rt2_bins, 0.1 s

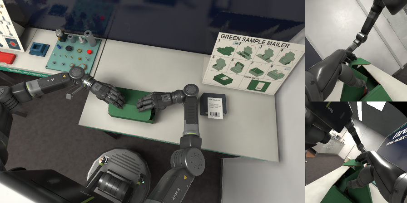R 449 -71 941, -44 55 -71, -39 59 70, 77, tips 15 2 125, 21 91 126, 5 96 125, -13 96 122, -28 91 109. L 410 79 942, -11 -70 -71, 5 71 -70, 80, tips 16 1 125, 21 -91 125, 5 -97 125, -13 -93 121, -28 -91 108. Base. Camera 249 -191 1715, 31 14 -94, 41 -91 0

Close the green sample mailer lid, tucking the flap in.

0 128 125 131 127 127 125 59 128 127 128 128 128 128 128 129 128 128 128 128 128 128 128 128 128 128 128 128 128 45 128 128 128 128 127 128 128 128 128 128 128 128 128 128 128 128 128 128
